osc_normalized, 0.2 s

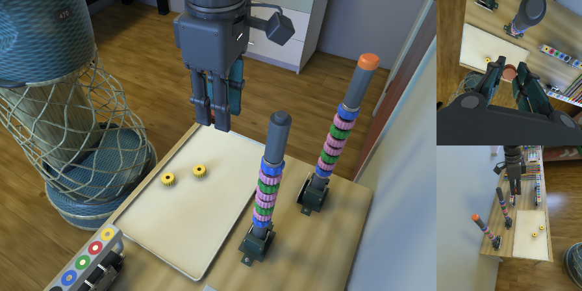R 833 -232 374, 0 0 -100, 7 -100 0, 26. Camera 995 -513 663, -33 57 -75, 87 49 -2

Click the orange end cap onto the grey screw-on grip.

[0.188, 0.015, 0.205, 0.000, 0.000, 0.000, 0.70]
